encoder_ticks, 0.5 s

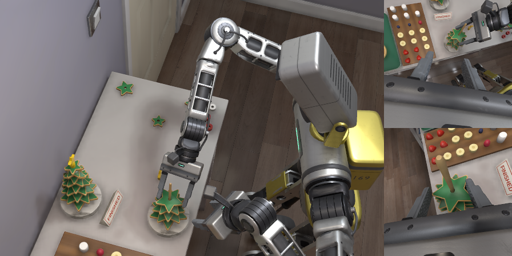R joints 111 16 -116 102 -89 22 19, 452 114 142, 25 68 -69, 94 -34 0, 66. L joints 151 75 -108 115 -60 84 4, 375 258 359, 43 -38 -82, -66 -75 0, 55. Torso joints 404. Base. Camera 483 806 1564, -5 -55 -84, -100 0 6
3307,2227,727,3205,1041,2295,2269,66,3760,2897,817,3353,1369,3004,2099,55,404,0,0,2048

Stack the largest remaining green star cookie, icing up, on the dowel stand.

3308,2225,728,3203,1045,2301,2266,79,3760,2897,817,3353,1370,3005,2099,55,404,0,0,2048
